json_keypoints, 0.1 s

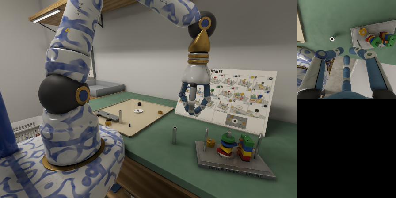R 339 -244 156, 0 1 -100, -33 -94 -1, 16, tips 0 -17 146, 14 8 146, -13 8 146. Base. Camera -96 -367 320, 79 55 -29, 57 -82 0
{"arm": {"points": [338.3, -245.3, 275.7, 344.7, -226.6, 156.0, 332.6, -260.8, 155.5], "thumb": [0.0, -17.1, 146.4], "index": [13.5, 7.9, 146.0], "middle": [-13.4, 8.2, 146.2]}, "base": [0.0, 0.0, 0.000]}

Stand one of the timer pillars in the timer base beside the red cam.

{"arm": {"points": [339.4, -204.9, 251.5, 347.8, -182.1, 131.7, 332.4, -225.6, 131.3], "thumb": [0.0, -21.0, 146.4], "index": [18.0, 10.3, 146.2], "middle": [-18.5, 11.3, 146.4]}}
